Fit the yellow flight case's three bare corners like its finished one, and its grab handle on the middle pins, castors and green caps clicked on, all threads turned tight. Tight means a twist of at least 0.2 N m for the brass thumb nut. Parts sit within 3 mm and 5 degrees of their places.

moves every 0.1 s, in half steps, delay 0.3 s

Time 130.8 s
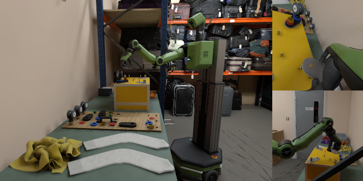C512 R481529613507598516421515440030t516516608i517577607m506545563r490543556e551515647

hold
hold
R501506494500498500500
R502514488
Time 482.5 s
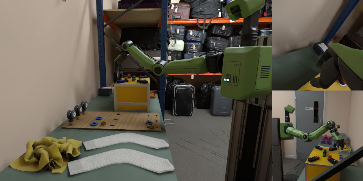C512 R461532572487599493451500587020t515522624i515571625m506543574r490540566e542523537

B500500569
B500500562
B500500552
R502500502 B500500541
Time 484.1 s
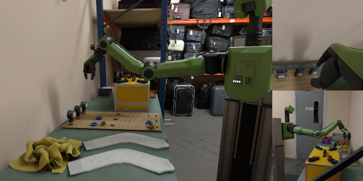C512 R431533494491599490422500563023t514520624i515573625m506543574r490540566e518524490

R528576449507504495500
R533578454505504495500
R537578457505504495500
R540578459505502495500
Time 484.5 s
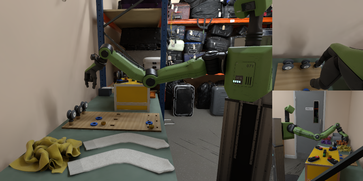C512 R436546485494600495423498564024t514519624i515574625m506543574r490540566e520534488

R544576462505502495500
R547574468503504494500
R546572472
R535562481501502496500
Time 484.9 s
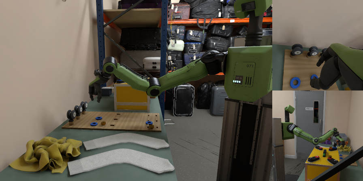C512 R444563476497600499425499566024t514519624i515574625m506543574r490540566e525547488

R524550487
R513532494500500498500
R505516497
R500506500
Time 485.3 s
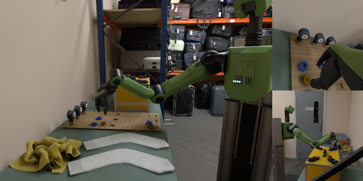C512 R453578471500600500426500567024t514519624i515574625m506543574r490540566e531558489

R500502500
hold
hold
hold
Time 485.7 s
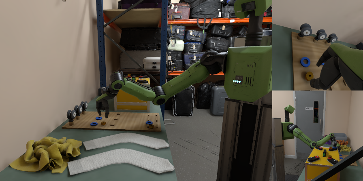C512 R454581470500600500426500567024t514519624i515574625m506543574r490540566e532560489

R500508500
R498518500
R498530500
R500538500
R500538502
R500530502
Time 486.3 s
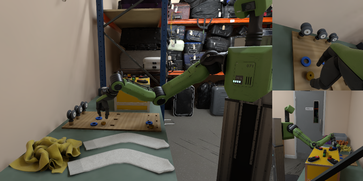C512 R454583470500600500426500567024t514519624i515574625m506543574r490540566e533560489

R500520500500498500500
R500510498
hold
hold
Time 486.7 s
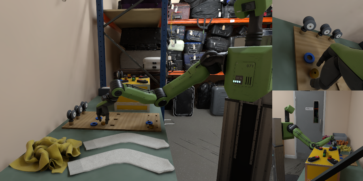C512 R454591471500600500426500567024t514519624i515574625m506543574r490540566e535563490

R500500500
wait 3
Rt501505500i500495500
hold
Rt500505500i500495500
Rt500504500i500495500
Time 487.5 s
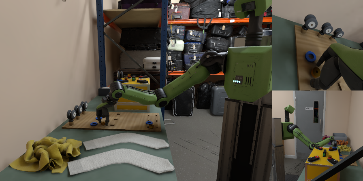C512 R454592470500600500425500567024t514519624i515574625m506543574r490540566e535564490

Rt500503500i500495500
Rt500503500i500495500
Rt500504500i500494500
Rt500500499i500498500
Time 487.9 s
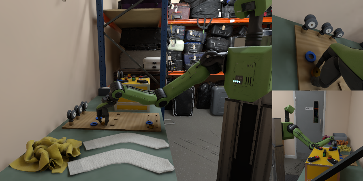C512 R454592470500600500425500567016t515525624i515568626m506543574r490540566e535564490

Rt501508498i501491497m500500499r500500499
Rt502516495i503484494m500500497r500500497
Rt502522493i503480492
Ri503482493m500500497r500500497
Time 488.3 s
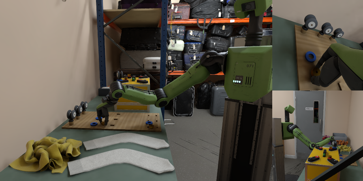C512 R454592470500600500425500567013t515526624i515565626m506543574r490540566e535563490

R500496500m500500497r500500497
R500492500t502521494m500500497
R500478500500502500500i503481493m500500497r500500497
R500456500
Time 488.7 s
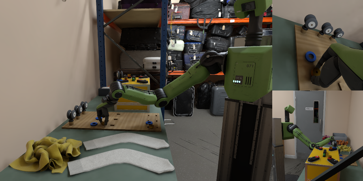C512 R454592470500600500425500567010t515528624i516563625m506543571r490541562e535563490

R500448498500502500500m500500497r500501497
R502456500
R502472500m500500497r500501498
R500488500
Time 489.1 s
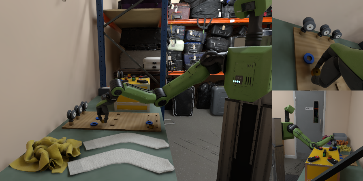C512 R453588470500600500426500567010t515528624i516563625m506543568r490541559e534562489

hold
Rt504521494m500501499r500501499
hold
hold
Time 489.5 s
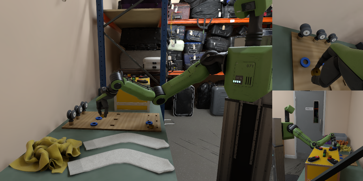C512 R454581470500600500426500568010t514528624i516563625m507543564r490542556e532560489

R495490505
R486478514
R474458529502502502500
R466442542
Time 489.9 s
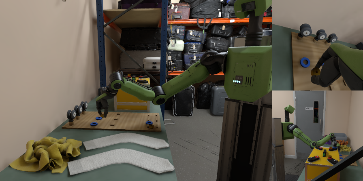C512 R454581470500600500426500568011t516528624i516563625m507544563r490543556e532559489

R462430553502502502500
R463428559502502502500
R469426564502502502500
R472426567500504502500
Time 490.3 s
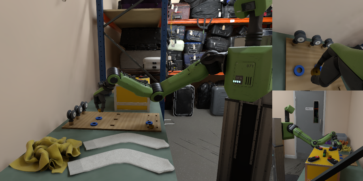C512 R448573476500600501427499568011t516528624i516563625m507544563r490543556e528554490

R478428570
R484432570500502500500
R488436571498504500500
R492444568496504499500
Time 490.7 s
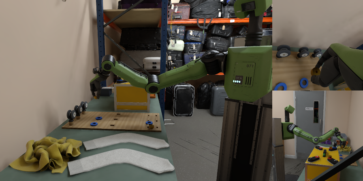C512 R441557490499600501429498570011t516528624i516563625m507544563r490543556e523542492

R499460550
R500476530
R500490512
hold
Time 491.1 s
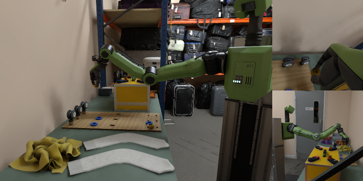C512 R438543505499600499430500572011t516528624i516563625m507544563r490543556e521530497

hold
hold
hold
hold
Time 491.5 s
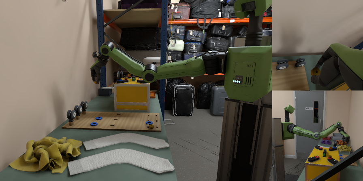C512 R438540509499600499430500572011t516528624i516563625m507544563r490543556e521528498

R500498498
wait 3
R500494498
R500482500e500482500
R500464500500502500500e500464500
R500454500e500454500
R502456498e500456500
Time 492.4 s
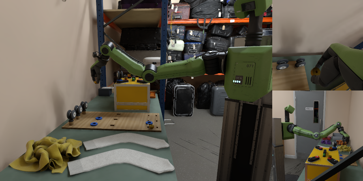C512 R438540509499600499430500572011t516528624i516563625m507544563r490543556e521526498

R500466498e500466500
R498482500
Rt503521493i502482494m500501499
hold
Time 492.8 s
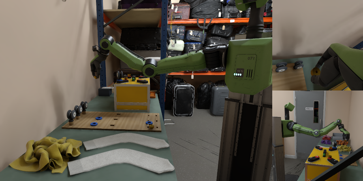C512 R438531509499600499431500572011t516528624i516563625m507544563r490543556e521519498

hold
R502496498500500500500
B500500507
B500500521
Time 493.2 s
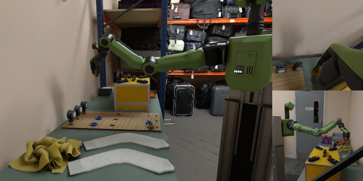C512 R438529509499600499431500572011t516528624i515564625m507545563r490543556e521517498

B500500539
R499500494 B500500554
R501500492 B500500562
B500500563
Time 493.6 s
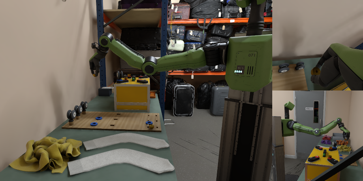C512 R437529504499600499429500570011t517529624i515564625m507545562r490543556e520516495

Rt501519494i503480493 B500500557
B500500547
B500500531
R499498504 B501500512
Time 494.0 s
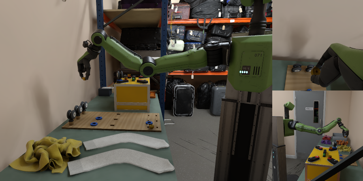C512 R432529466499600499418500557011t517529624i515564625m507545562r490543556e515517473

R499498506 B509500501
B522500498
B537500499
B549500500
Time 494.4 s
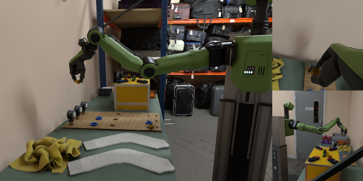C512 R432529445499600499412500548011t516529624i515564625m507545562r490543556e513517459

B556500500
B555500500
R501498504 B550500500
B540500500
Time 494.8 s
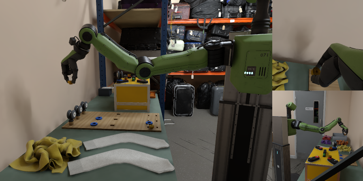C512 R423529431499600498412500548011t516529624i515564625m507545562r490543556e503517442

Rt500520494 B526500500
B511500500
B501500495
B498500487
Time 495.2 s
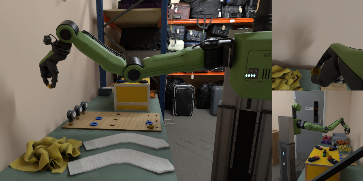C512 R413529414499600499413500548011t516529624i515564625m507545562r490543556e495517429

B499500477
B500500468
R498502500 B501500460
B501500451
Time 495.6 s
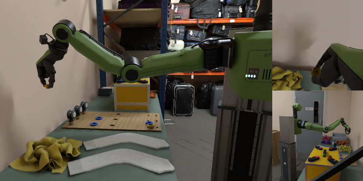C512 R412529416499600499413500550011t514529624i515564625m507545562r490543556e494517429

R501498504 B500500444
B500500437
R502498502 B500500432
B500500428
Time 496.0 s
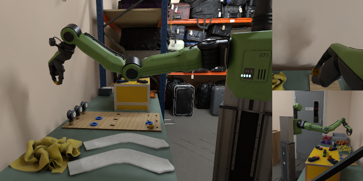C512 R412529441499600499420500560011t514529624i515564625m507545562r490543556e496517444

B500500424
R502498500 B500500421
Rt503520494 B500500419
R502498500 B500500420
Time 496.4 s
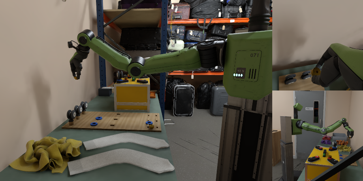C512 R420529484499600499434500575011t514529624i515564625m507545562r490543556e502516469

B500500420
B500500421
B500500424
B500500429
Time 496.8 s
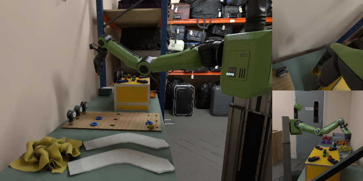C512 R441529531499600499454500589011t514529624i515564625m507545562r490543556e517516497

B500500433
B500500439
B500500446
B500500454
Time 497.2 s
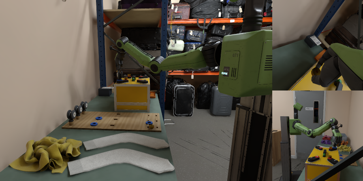C512 R471529570499600500475500597011t514529624i515564625m507545562r490543556e537516519

R498500498 B500500462
B500500470
R499498496 B500500479
R499498496 B500500489
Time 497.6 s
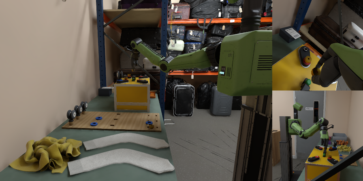C512 R497529594498600500492500600011t514529624i515564625m507545562r490543556e554516533

R497500495
hold
hold
hold
